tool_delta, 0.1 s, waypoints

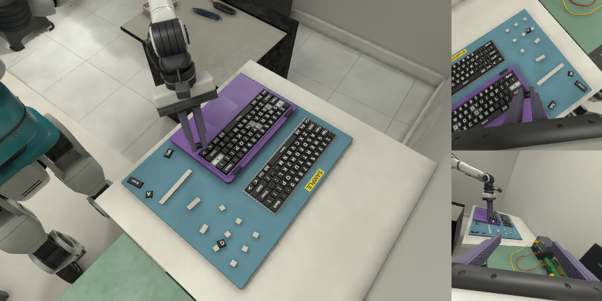R -424 441 -29, 93 19 31, 35 -29 -89, 128. L -79 617 385, 13 94 -30, -92 0 -39, 16. Base. Camera 1559, -2 86 51, 100 2 0

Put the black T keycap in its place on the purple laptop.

R500500500 L497470499511500467498 B500500500
